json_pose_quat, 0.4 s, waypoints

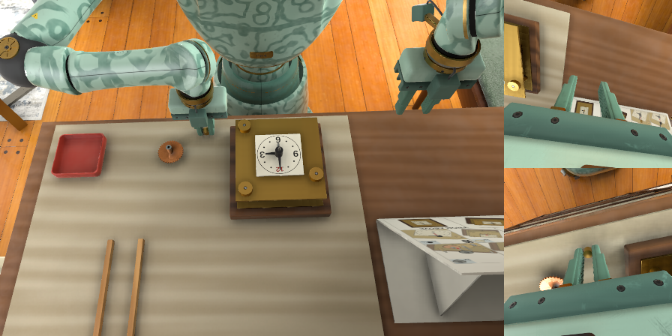R 385 -131 24, 0 0 -100, -1 100 0, 15. L 446 262 176, 0 0 -100, 0 100 0, 36. Base. Camera 818 -17 706, -44 -2 -90, 2 100 -3
{"right": {"position": [0.385, -0.131, 0.024], "rotation": [0.001, 0.004, -1.000, 0.001], "gripper": 0.015}, "left": {"position": [0.446, 0.262, 0.176], "rotation": [0.000, 0.000, -1.000, 0.000], "gripper": 0.036}, "base": [0.000, 0.000, 0.000]}

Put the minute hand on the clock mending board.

{"right": {"position": [0.385, -0.131, 0.029], "gripper": 0.030}, "left": {"position": [0.446, 0.262, 0.175]}}
